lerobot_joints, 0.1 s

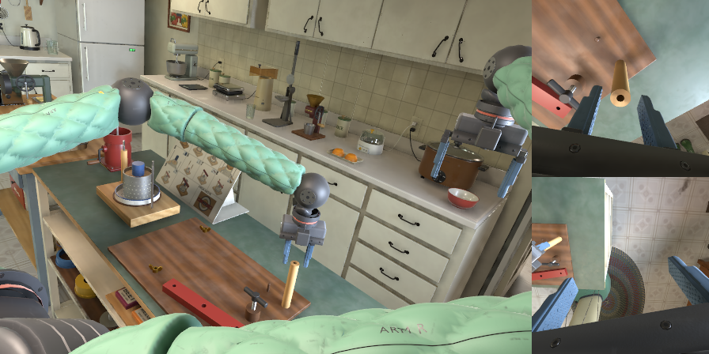R joints 140 63 -123 88 110 -103 21, 740 -573 514, 0 0 -100, 0 -100 0, 110. L joints 102 0 -107 84 104 -75 104, 734 -270 172, 0 0 -100, 40 -92 0, 44. Torso joints 705. Base. Camera -30 -499 749, 83 38 -41, 48 -87 15
{"right_j1.pos": 139.9, "right_j2.pos": 62.5, "right_j3.pos": -122.5, "right_j4.pos": 87.8, "right_j5.pos": 110.1, "right_j6.pos": -103.4, "right_j7.pos": 21.3, "right_grip.pos": 100, "left_j1.pos": 102.2, "left_j2.pos": 0.2, "left_j3.pos": -106.5, "left_j4.pos": 83.6, "left_j5.pos": 104.0, "left_j6.pos": -74.9, "left_j7.pos": 103.6, "left_grip.pos": 40, "t1.pos": 705.4, "forward.pos": 0.0, "left.pos": 0.0, "turn_left.pos": 0.0}

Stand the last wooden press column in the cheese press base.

{"right_j1.pos": 139.9, "right_j2.pos": 62.5, "right_j3.pos": -122.5, "right_j4.pos": 87.8, "right_j5.pos": 110.1, "right_j6.pos": -103.5, "right_j7.pos": 21.3, "right_grip.pos": 100, "left_j1.pos": 101.2, "left_j2.pos": -0.1, "left_j3.pos": -107.3, "left_j4.pos": 83.5, "left_j5.pos": 103.1, "left_j6.pos": -74.0, "left_j7.pos": 103.8, "left_grip.pos": 40, "t1.pos": 705.2, "forward.pos": 0.1, "left.pos": -0.1, "turn_left.pos": 0.0}
